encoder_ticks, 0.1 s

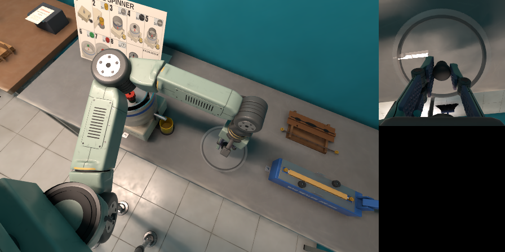R joints -40 107 84 112 72 89 98, 650 -145 103, 0 0 -100, 15 -99 0, 27. Torso joints 574. Base. Camera 377 -144 726, 35 22 -91, 65 -76 7
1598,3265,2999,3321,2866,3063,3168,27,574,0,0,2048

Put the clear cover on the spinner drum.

1569,3301,2933,3301,2808,3115,3193,19,574,0,0,2048
